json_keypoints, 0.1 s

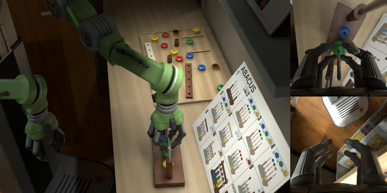R 169 -186 64, 0 0 -100, 46 89 0, 30, tips 18 -23 146, 18 23 147, -18 23 147, -18 -23 147. L 525 -79 85, 0 0 -100, 78 63 1, 18, tips 19 17 146, 18 -17 146, -18 -11 145, -18 11 145. Base. Camera 721 -854 982, -24 71 -66, 96 29 -4
{"right": {"points": [168.9, -186.4, 184.0, 157.5, -208.4, 64.0, 180.2, -164.2, 64.0], "thumb": [18.4, -22.9, 146.4], "index": [18.4, 22.7, 146.7], "middle": [-18.4, 22.7, 146.7], "ring": [-18.4, -22.8, 146.7]}, "left": {"points": [524.2, -79.3, 204.7, 539.6, -67.0, 84.8, 509.9, -90.8, 84.6], "thumb": [18.5, 17.2, 146.2], "index": [18.4, -16.9, 145.9], "middle": [-18.4, -11.2, 144.8], "ring": [-18.4, 10.6, 145.0]}, "base": [0.0, 0.0, 0.000]}

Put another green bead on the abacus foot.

{"right": {"points": [168.3, -186.0, 184.2, 156.9, -208.2, 64.2, 179.8, -163.7, 64.2], "thumb": [18.4, -23.4, 146.7], "index": [18.4, 23.4, 146.9], "middle": [-18.4, 23.4, 146.9], "ring": [-18.4, -23.4, 146.9]}, "left": {"points": [523.8, -78.3, 259.6, 546.9, -59.7, 139.8, 501.7, -96.1, 139.5], "thumb": [18.6, 27.7, 146.2], "index": [18.4, -27.5, 145.9], "middle": [-18.4, -26.9, 145.8], "ring": [-18.4, 27.9, 146.0]}, "base": [-0.1, 0.0, 0.000]}
